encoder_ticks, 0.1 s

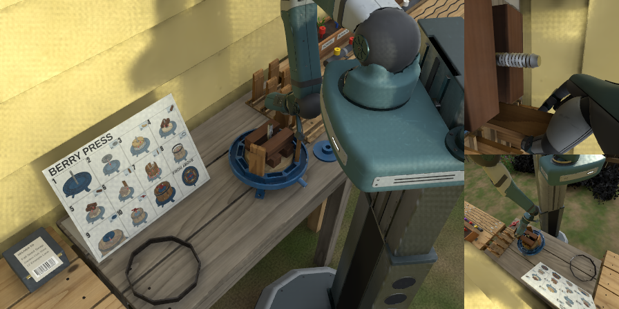R joints 74 82 123 -81 -58, 149 -386 174, -36 -60 -72, 85 -52 0, 27, tips 15 17 124, 14 72 125, 6 46 63. Torso joints 986. Base. Camera 401 710 1153, -6 -68 -73, -100 9 -1
2890,2984,3453,1127,1388,27,15,17,124,14,72,125,6,46,63,986,0,0,2048

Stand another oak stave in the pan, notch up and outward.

2878,3006,3445,1113,1390,11,16,29,123,16,60,123,6,46,63,986,0,0,2048
